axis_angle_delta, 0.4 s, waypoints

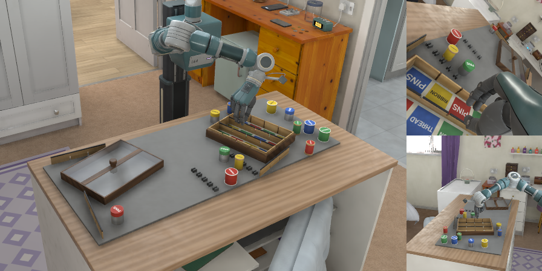R 598 -114 1046, -1 -6 -100, 31 -95 5, 14, tips 15 33 124, 24 61 125, 6 61 125, -10 40 66, -22 39 60. Base. Camera 1790 -1120 1913, -70 49 -52, 55 83 4

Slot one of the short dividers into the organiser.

position: 0.1 -0.1 0.0; rotation: 0.94 0.33 0.13 0.1; gripper: 1.3; thumb: 0.0 0.0 0.0; index: 0.0 0.0 0.0; middle: 0.0 0.0 0.0; ring: 0.0 0.0 0.0; little: 0.0 0.0 0.0
base: -1.9 -8.8 0.0
